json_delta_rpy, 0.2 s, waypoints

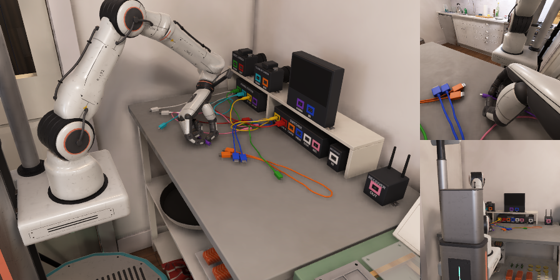R 493 38 857, 11 -48 -87, -98 -20 -1, 0, tips 25 52 153, 26 78 155, 9 61 101, -14 57 90, -30 56 81. Base. Camera 55 -946 1504, 36 78 -51, 91 -42 -1

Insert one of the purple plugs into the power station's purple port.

{"arm": {"position": {"x": 0.0, "y": -1.2, "z": 4.2}, "rotation": {"roll": -0.3, "pitch": 0.0, "yaw": 0.1}, "thumb": {"thumb_x": 1.0, "thumb_y": 11.0, "thumb_z": -4.0}, "index": {"index_x": 2.0, "index_y": -8.5, "index_z": -4.3}, "middle": {"middle_x": 0.0, "middle_y": 0.0, "middle_z": -5.0}, "ring": {"ring_x": 0.0, "ring_y": 0.0, "ring_z": -4.0}, "little": {"little_x": 1.0, "little_y": 1.0, "little_z": -4.0}}, "base": {"forward": 0.3, "left": 0.0, "turn_left": 0.0}}
